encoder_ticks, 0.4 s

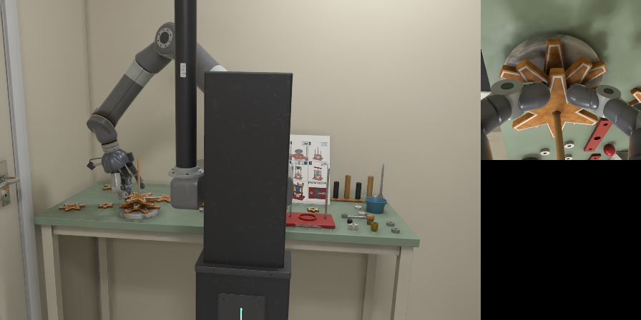R joints -55 47 14 92 -45 64 62, 345 477 70, 13 -24 -96, 99 10 11, 15, tips 0 -22 158, 30 92 177, 0 16 161, -30 92 177. Torso joints 837. Base. Camera -1032 -82 491, 98 10 -19, 11 -99 2
1417,2579,2204,3100,1533,2780,2759,15,0,-22,158,30,92,177,0,16,161,-30,92,177,837,0,0,2048

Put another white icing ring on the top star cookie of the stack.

1446,2572,2197,3038,1530,2845,2669,40,0,-32,158,30,116,163,0,31,161,-30,112,167,837,0,0,2048
